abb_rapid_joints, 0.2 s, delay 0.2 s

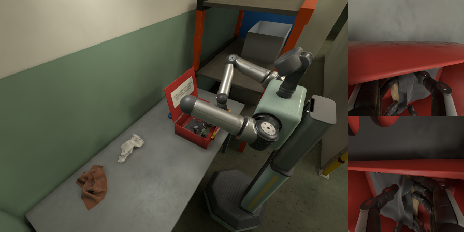R joints 103 13 -128 125 -58 -29 15, 439 -70 47, 36 3 -93, -93 -1 -36, 32, tips 0 -26 145, 23 22 147, 0 24 146, -23 20 146. L joints 103 14 -128 124 -58 -29 14, 441 70 47, 36 -3 -93, 93 -1 36, 30, tips 0 26 145, 23 -22 147, 0 -22 146, -23 -20 147. Torso joints 738. Base. Camera 120 840 1016, 42 -59 -69, -82 -57 -1
T_ROB_R: MoveAbsJ [103.0,12.9,-128.3,124.7,-57.8,-29.3,15.2], vmax, fine, tool0;
T_ROB_R: g_MoveTo 32.0;
T_ROB_R: Set_thumb [0.0,-25.8,144.8];
T_ROB_R: Set_index [23.0,21.8,146.7];
T_ROB_R: Set_middle [0.0,23.9,146.5];
T_ROB_R: Set_ring [-23.0,19.8,146.4];
T_ROB_L: MoveAbsJ [102.5,13.5,-127.7,124.3,-57.9,-29.3,14.1], vmax, fine, tool0;
T_ROB_L: g_MoveTo 30.5;
T_ROB_L: Set_thumb [0.0,26.1,145.1];
T_ROB_L: Set_index [23.0,-22.3,146.6];
T_ROB_L: Set_middle [0.0,-22.1,146.2];
T_ROB_L: Set_ring [-23.0,-19.9,146.6];
Set_torso [738.0];
Set_base [0.0,0.0,0.0];

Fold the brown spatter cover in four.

T_ROB_R: MoveAbsJ [103.2,13.6,-127.9,124.9,-57.4,-28.1,14.6], vmax, fine, tool0;
T_ROB_R: g_MoveTo 34.6;
T_ROB_R: Set_thumb [0.0,-27.4,144.7];
T_ROB_R: Set_index [23.0,25.4,146.2];
T_ROB_R: Set_middle [0.0,25.2,146.6];
T_ROB_R: Set_ring [-23.0,25.3,146.2];
T_ROB_L: MoveAbsJ [102.6,13.7,-127.4,124.3,-58.0,-28.4,14.4], vmax, fine, tool0;
T_ROB_L: g_MoveTo 34.8;
T_ROB_L: Set_thumb [0.0,27.4,145.0];
T_ROB_L: Set_index [23.0,-24.8,147.2];
T_ROB_L: Set_middle [0.0,-25.7,145.9];
T_ROB_L: Set_ring [-23.0,-25.1,147.1];
Set_base [0.0,0.2,0.0];
